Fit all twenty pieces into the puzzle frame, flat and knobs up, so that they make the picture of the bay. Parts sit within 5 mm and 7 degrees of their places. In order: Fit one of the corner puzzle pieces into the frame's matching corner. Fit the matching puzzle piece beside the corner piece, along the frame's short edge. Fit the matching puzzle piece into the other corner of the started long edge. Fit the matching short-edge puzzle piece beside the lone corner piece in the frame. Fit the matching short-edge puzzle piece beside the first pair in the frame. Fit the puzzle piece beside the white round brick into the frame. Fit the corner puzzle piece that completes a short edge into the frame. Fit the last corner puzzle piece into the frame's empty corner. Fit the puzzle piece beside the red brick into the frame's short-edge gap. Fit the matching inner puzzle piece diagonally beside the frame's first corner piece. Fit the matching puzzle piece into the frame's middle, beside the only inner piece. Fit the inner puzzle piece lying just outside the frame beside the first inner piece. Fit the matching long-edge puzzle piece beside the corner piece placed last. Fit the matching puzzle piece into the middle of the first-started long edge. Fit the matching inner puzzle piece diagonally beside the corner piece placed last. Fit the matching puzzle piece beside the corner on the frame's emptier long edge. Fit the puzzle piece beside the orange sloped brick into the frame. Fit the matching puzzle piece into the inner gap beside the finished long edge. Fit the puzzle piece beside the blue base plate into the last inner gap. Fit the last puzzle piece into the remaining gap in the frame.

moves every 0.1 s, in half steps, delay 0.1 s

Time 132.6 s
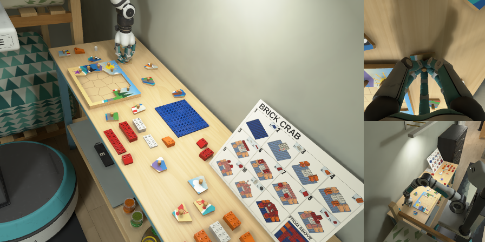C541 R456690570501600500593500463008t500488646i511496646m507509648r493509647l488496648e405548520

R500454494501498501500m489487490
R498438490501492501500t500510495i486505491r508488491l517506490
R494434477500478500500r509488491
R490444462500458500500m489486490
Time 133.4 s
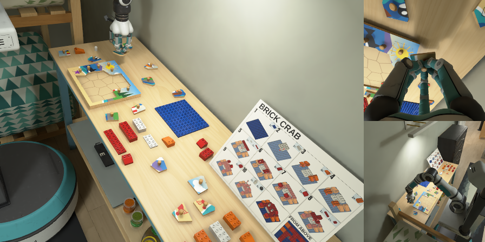C541 R453672559500600500600500509007t500488646i511496646m507509648r493509647l489496648e399532510

R476500418500404500500
R476500421499406501500
R476498421499408501500
R479498421500408500500
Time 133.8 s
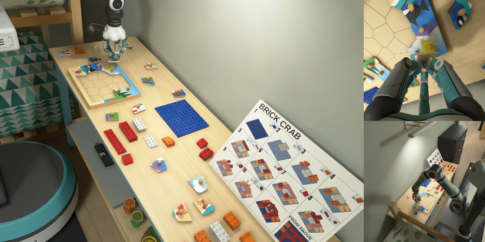C541 R448671542500600501570499571007t500488646i511496647m507509648r493509647l489496648e397526502

R478500420500408500500
R476500421499408501500
R478498423499408501500
R479500424500410500500
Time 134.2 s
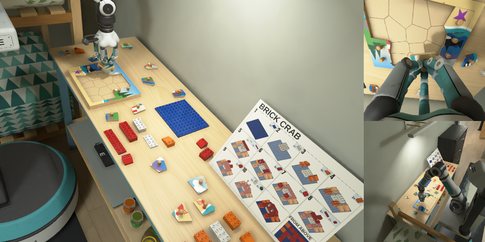C541 R442671523500600500501500600007t500488646i511496647m507509648r493509647l489496648e395520492

R479500424500412500500
R479500424499412501500
R479500427499412501500
R482500432500420500500
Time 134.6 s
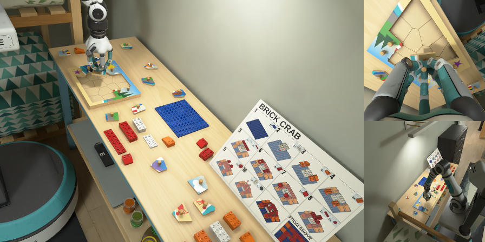C541 R438670510500600500446500584007t500488646i511496647m507509648r493509647l489496648e394518487

R485500441500432500500
R489500459500454500500
R494500477500474500500
R497502489
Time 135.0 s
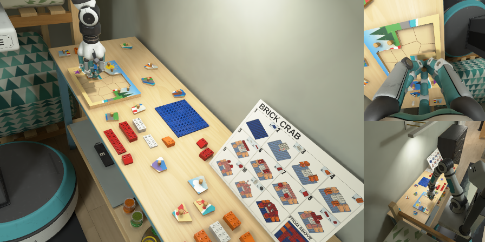C541 R434670498500600500413500549007t500488646i511496647m507509648r493509647l489496648e393516481

hold
hold
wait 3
R501504496
hold
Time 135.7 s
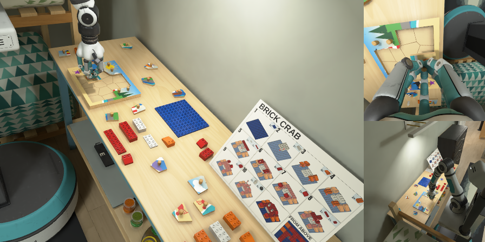C541 R434670497500600500411500545007t500488646i511496647m507509648r493509647l489496648e393516480

R501502496
hold
hold
R507508484
R512516473
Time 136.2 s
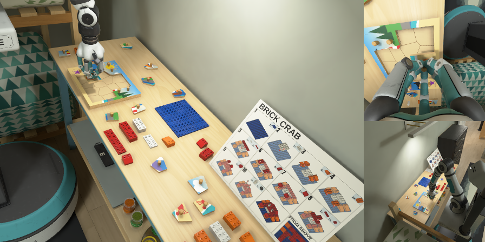C541 R434670497500600500411500545007t500488646i511496647m507509648r493509647l489496648e393516480

R521528461500502503500
R525540454
R521546459i485506490r508487491
R514546469
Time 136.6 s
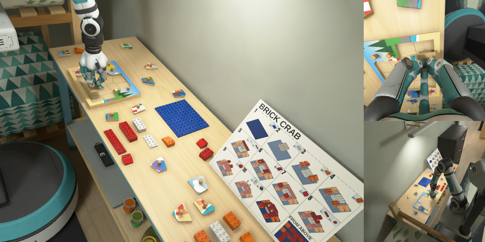C541 R438677489499600500411499546007t500488646i511496647m507509648r493509647l489496648e400520478

R508540483
R503534491
R501526496
R499520496
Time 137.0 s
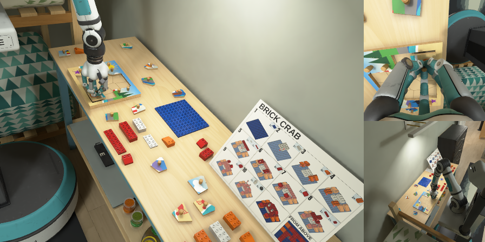C541 R440685486499600500411499546007t500488646i511496646m507509648r493509647l489496648e407526476

R498514493
R500510492
R500506492
R498504493
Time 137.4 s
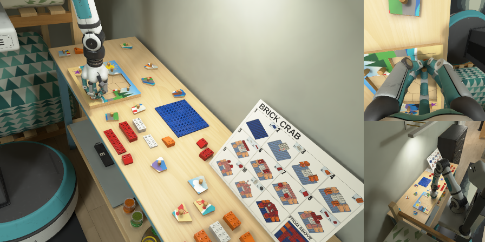C541 R440687486499600500411500546007t500488646i511496646m507509648r493509647l489496647e409528476

R498504493500502500500
hold
hold
Rt500508496i489504493m491489492r506490493l514505492
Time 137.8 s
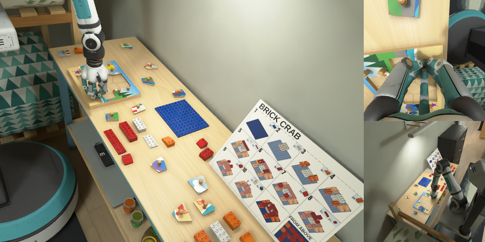C541 R440687485500600499412500547008t500488646i511496646m507509648r493510647l488496648e409528476

R499502496t500503499i496501498m497496498r502497498l505502498
Rt500499500i501500500m500501500r500501500l499500500
hold
Rt500499499m500500499r500500499
Ri501500499m501500499r500500499l499500499
Rt500497500i503499500m502502500r498502500l497499500
Rt500493500i507498500m505507499r496506500l492497499
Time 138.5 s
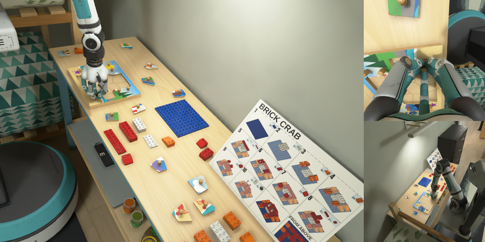C541 R440687485500600499412500547012t500486646i513496646m508511647r491511647l486496648e409528476

R500498494t500491500i509497500m506509499r494508499l489496498
R501492496t500489500i510497500m507510500r494509500l488496499
R501474496t500489500i511496500m507509500r494509500l490497500
R506456494503502500500i509497500m505507500r495507500l493498501
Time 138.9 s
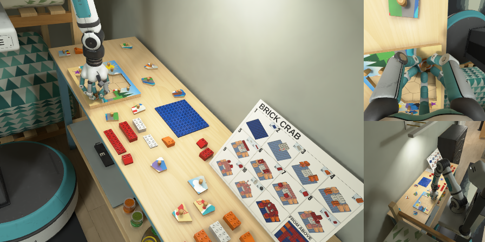C541 R440684485499600499412500547037t500472646i524492646m516521647r485521646l474491646e407526476

R522448486503508500500
R542454474501516501500
R559472465500522500500
R564492462500524500500
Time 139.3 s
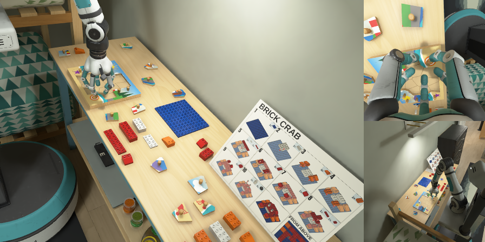C541 R446675482500600500416500554046t500469646i529490646m518525646r482525646l470490647e402522473

R549502470500518500500
R528504483500512500500
R511504491
hold
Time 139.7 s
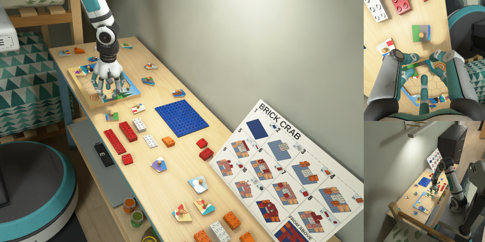C541 R455674477500600500423500564047t500469646i530490646m518525647r482525646l470490647e405524470

hold
hold
R505506480500498500500t500502500i498501500m498497500r502498500l503501500
R512514462t500504500i496501500m497496500r503497500l505502500
R520526445501496501500
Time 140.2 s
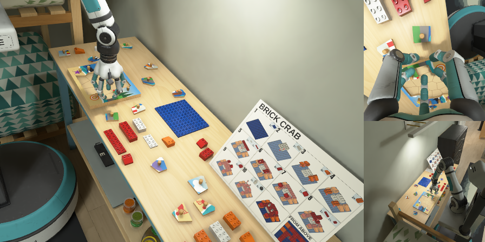C541 R455675476500600500423500564046t500469646i529490646m518525647r482525646l470490647e406524469

R524536437501494501500t500504500i496501500m497496500r502496500l505502500
R519542449500496500500t500504500i496501500m497496500r502496500l505501500
R512544464t500504500i496501500m497496500r502496500l505501500
R505542483t500504500i496502500m497496500r503497500l505502500
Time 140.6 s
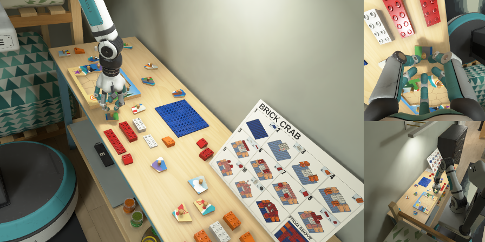C541 R459681464500600500421499561035t500474646i525492646m515520647r485521646l476493647e412531463

R501536493t500504500i496502500m497496500r503497500l505502500
R500528497t500504501i496502501m497496500r503496501l505502500
R500518497t500504500i496501500m497496499r503496500l506502499
R500510497t500505500i495501500m497496500r503495500l506502500
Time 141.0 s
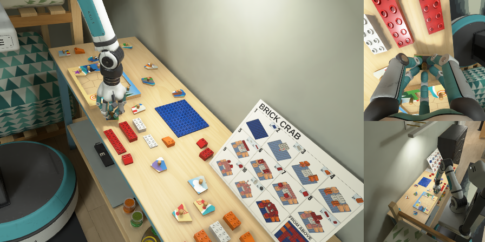C541 R460689462500600500421500561023t500480647i520494647m511515647r488516647l483495647e416537461

Rt500505500i494502500m497496500r503495500l505502500
Rt500505500m497496500r503495500l505501500
Rt500505500i494502500m497496500r504495500l506502500
Rt500505500i494502499m499499499r504495499l501500499
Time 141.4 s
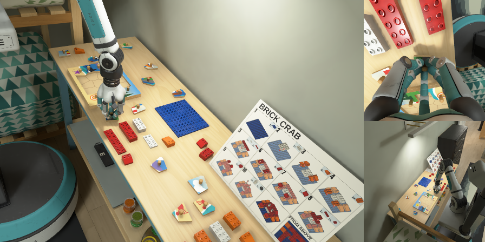C541 R460690463500600500421500561013t500485647i515495647m508511647r491512647l488496647e417537461

Rt500500499i499500499r504495499
Rt500504497i493502496m495493496r504494496l509503495
Rt500508495i488504492m491488493r507490492l515505492
R500500497t500512493i483506489m489486490r510487489l518506489
